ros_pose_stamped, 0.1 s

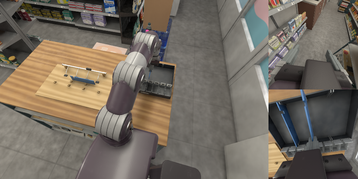R 3 -706 973, 0 1 -100, -100 -2 0, 3. L 336 411 1182, 85 19 -50, 21 -98 0, 94. Base. Head -75 58. Camera -43 -68 1712, 14 -51 -85, -97 -26 0
right_pose: {position: {x: 0.0026, y: -0.7057, z: 0.9733}, orientation: {x: -0.713, y: 0.702, z: 0.001, w: 0.004}}
right_gripper: {position: 0.0032}
left_pose: {position: {x: 0.3360, y: 0.4108, z: 1.1822}, orientation: {x: -0.860, y: -0.091, z: -0.499, w: 0.055}}
left_gripper: {position: 0.0940}
base: {forward: 0.0000, left: 0.0000, turn_left: 0.000}
head: {pan: -1.311, tilt: 1.015}

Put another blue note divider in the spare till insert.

right_pose: {position: {x: 0.0071, y: -0.7055, z: 0.9597}, orientation: {x: -0.711, y: 0.703, z: 0.000, w: 0.004}}
right_gripper: {position: 0.0000}
left_pose: {position: {x: 0.3361, y: 0.4098, z: 1.1835}, orientation: {x: -0.861, y: -0.091, z: -0.498, w: 0.055}}
base: {forward: 0.0000, left: 0.0001, turn_left: 0.000}
